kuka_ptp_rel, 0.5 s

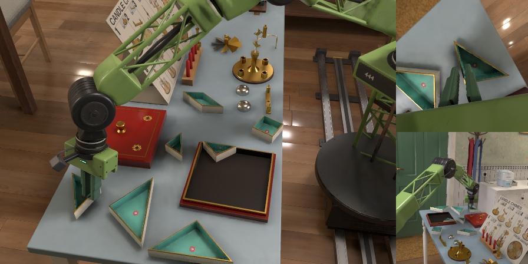R joints 6 59 63 12 46 139, 1143 -79 820, 25 13 -96, 46 -89 0, 14. Torso joints 554. Base. Camera 1245 539 1574, -39 -61 -69, -84 55 -1

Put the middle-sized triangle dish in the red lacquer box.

GRIP(0.0)
